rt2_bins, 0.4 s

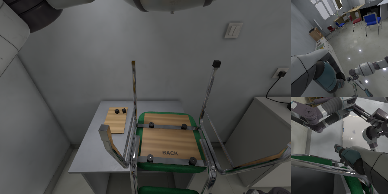R 441 -319 696, 62 69 -37, -61 72 33, 0, tips 83 118 98, 33 101 130, 7 105 137. L 389 -314 1260, 0 0 -100, 6 100 0, 7, tips 21 -39 152, 24 -78 154, 9 -55 79. Base. Head 0 35. Camera 227 0 1398, 81 0 -58, 0 -100 0

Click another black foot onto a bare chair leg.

0 128 128 128 128 128 128 255 128 128 128 128 128 128 128 128 128 124 127 122 128 128 131 255 128 128 128 128 128 128 128 128 128 128 128 128 128 128
